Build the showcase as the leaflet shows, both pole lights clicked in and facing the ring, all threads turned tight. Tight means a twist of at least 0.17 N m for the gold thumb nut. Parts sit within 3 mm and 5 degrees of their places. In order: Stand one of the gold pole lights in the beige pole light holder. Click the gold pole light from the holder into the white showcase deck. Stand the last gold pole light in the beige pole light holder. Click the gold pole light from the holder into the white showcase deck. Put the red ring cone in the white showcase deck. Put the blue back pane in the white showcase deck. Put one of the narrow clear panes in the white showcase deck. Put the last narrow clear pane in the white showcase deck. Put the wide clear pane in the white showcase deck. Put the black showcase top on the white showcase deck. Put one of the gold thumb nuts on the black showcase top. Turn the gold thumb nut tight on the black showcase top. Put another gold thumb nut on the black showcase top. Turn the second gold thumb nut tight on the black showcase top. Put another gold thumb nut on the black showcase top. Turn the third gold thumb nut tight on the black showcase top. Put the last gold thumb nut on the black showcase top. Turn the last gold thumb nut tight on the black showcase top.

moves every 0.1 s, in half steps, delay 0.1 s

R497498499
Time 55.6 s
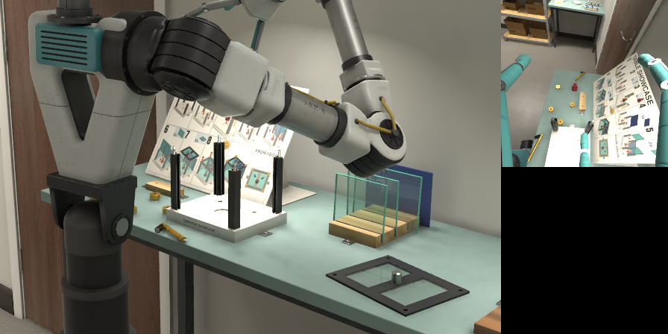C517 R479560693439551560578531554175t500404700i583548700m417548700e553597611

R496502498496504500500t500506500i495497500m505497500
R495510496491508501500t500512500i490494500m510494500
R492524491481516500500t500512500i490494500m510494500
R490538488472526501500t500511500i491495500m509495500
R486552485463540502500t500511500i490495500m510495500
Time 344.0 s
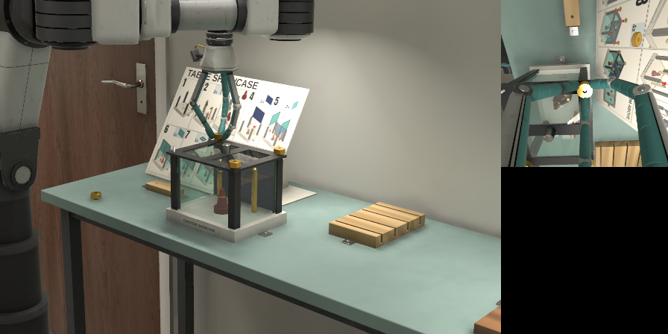C517 R482618711500600500600500507018t500484699i515507699m487508699e514540628

R497496499499634498500
R497496499499634498500t500514495i482493493m518487492
R497496499500634500500t500513496i484495494m516488493
R497496499502634499500t500512496m515488494
R499496498500634500500m515488493
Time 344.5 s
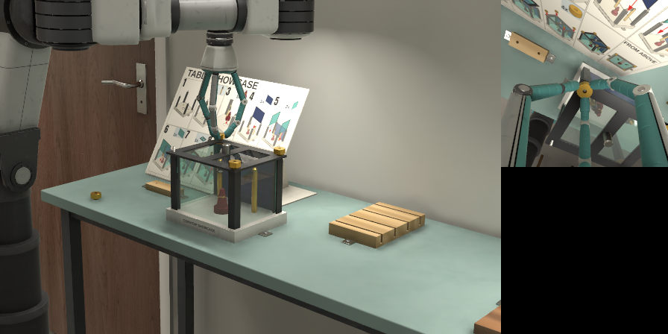C517 R482619711500600500566500425018t500485699i514507699m487508699e514540628

R497496499499634498500
R497496499499636498500
R497496499499636498500e500496500
R497496499500634500500t500513496m517488493
R497496499500634500500
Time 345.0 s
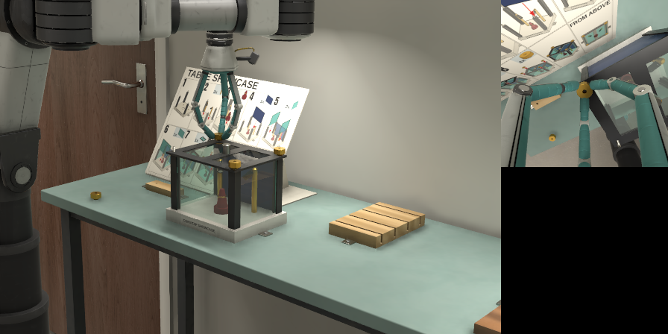C517 R482619711500600500461500408018t500485699i514508698m486508699e514540628

R497496499500634500500
R497496499500634500500
R497496499499634498500
R497496499499628498500e500496500
R496496498500590500500t500511496i483497494m514485493
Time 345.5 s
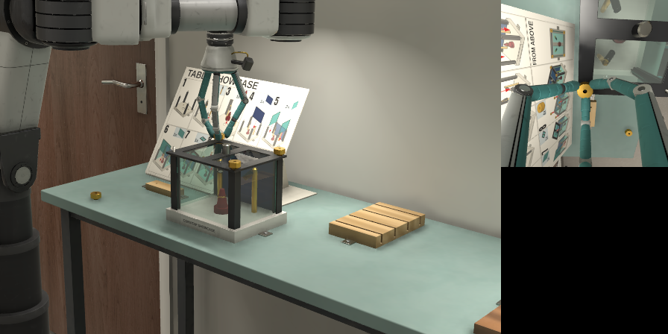C517 R482619711500600500401500484018t500485699i516506698m488510699e514540628

R496496498500546500500t500512496i480498494m515482492
Rt500513495i477499492m515480491
Rt500515495i475498492m517479490
Rm517478490
R497496499500508500500t500516494i473497491m518477489
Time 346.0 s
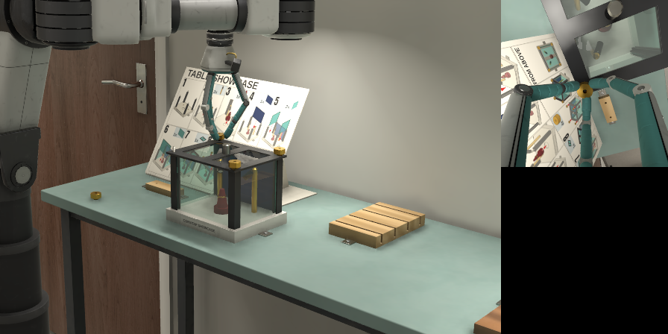C517 R482619711500600500400500503018t500486698i515506698m489511699e514540628

R497496499500538500500i473498491m517477489
R497496499500566500500
R497496499500560500500
Ri472498490m518475489
Rt500518493i474493489m518474488
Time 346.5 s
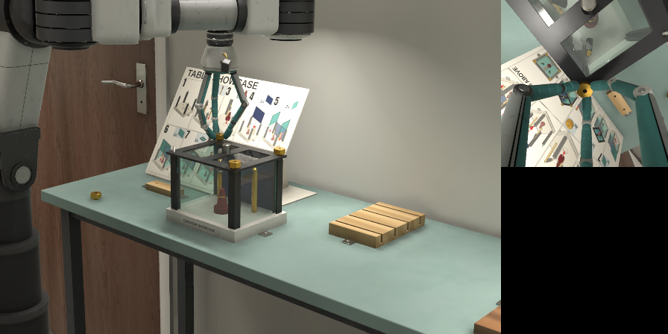C517 R482619711500600500406500534017t500485698i513509698m490511698e514540628

Rt500519493i473493489m518473488
Rm518472488
Rt500515494i479493492m518484491
Rt500505499i493498498m505493498
Rt500499500i500501500m499500500
R496494498t500498500i501501500m498500500
Rt500498500i501501500m498500500
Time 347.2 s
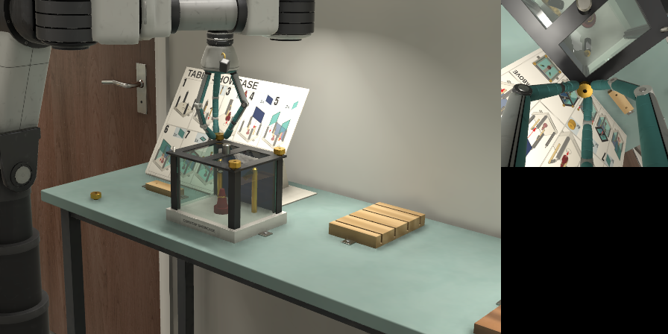C517 R482618711500600500406500535022t500483698i515510699m488513699e514540628

Rt500498500i502501500m498499500
Rt500495500i504502500m494501500
Rt500495501i504502501m492500500
Rt500496501i504501501
Rm497499500
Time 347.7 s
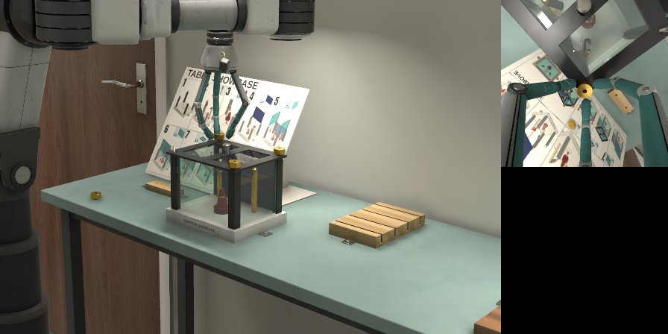C517 R482618711500600500406500535033t500477699i519512699m480513699e514540628

Rt500499500
Rt500499500
Ri501500500
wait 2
R494476502502498499500
R488456500503492498500
R471444499511472495500
R451452498519448493500
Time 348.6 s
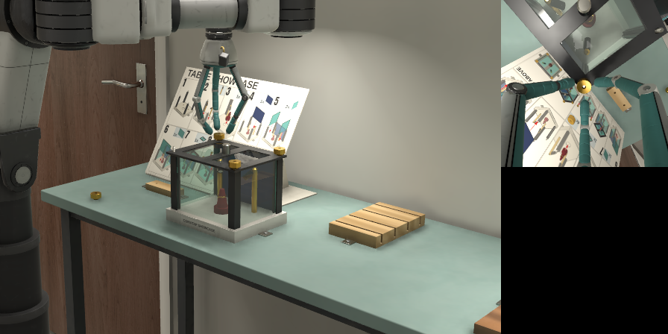C517 R480613711501600503405500530035t500476699i521512700m479512699e514537627

R428474498529424486500
R413498498535406480500
R402520498538396471500e509504477
R398530500537392465500
R395538502531392459500
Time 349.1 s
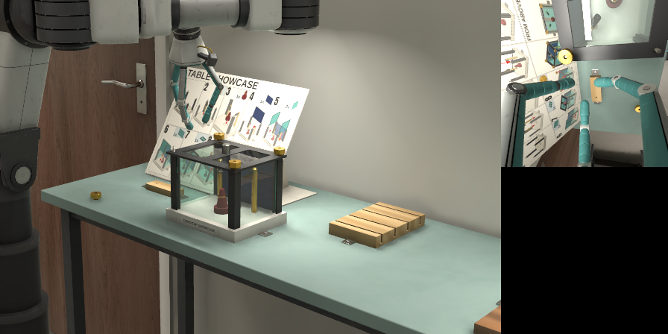C517 R463612713506595531408518464035t500476699i521512700m479512699e516536623

R393544504522392456500
R390552506511390453500e474498564
R391556507500390451500e459488585
R393562511486390452500e444486602
R394564512475392457500e432488609
